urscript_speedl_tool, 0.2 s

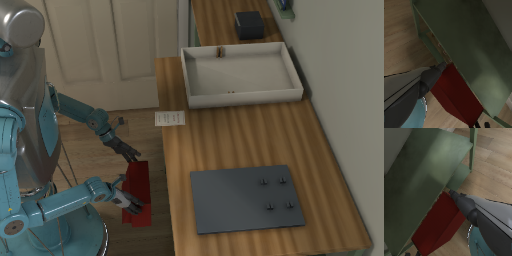R -215 1407 1010, 22 39 89, 32 83 -45, 29, tips 56 104 75, 27 143 97, 4 153 103. L -226 1404 1101, 41 37 -83, -22 -84 -49, 30, tips 55 -104 74, 27 -143 97, 5 -154 102. Base. Camera 2049, 1 73 68, 100 -1 0

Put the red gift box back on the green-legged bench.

speedl(in_tool([0.032, -0.074, -0.027, 0.00, 0.00, 0.00]), a=5) # right
rq_move(216) # right
set_thumb([0.000, 0.000, 0.000]) # right
set_index([0.000, 0.000, 0.000]) # right
set_middle([0.000, 0.000, 0.000]) # right
speedl(in_tool([0.031, 0.074, -0.031, 0.00, 0.00, 0.00]), a=5) # left
rq_move(217) # left
set_thumb([0.000, 0.000, 0.000]) # left
set_index([0.000, 0.000, 0.000]) # left
set_middle([0.000, 0.000, 0.000]) # left
set_base([0.000, 0.000, 0.00])
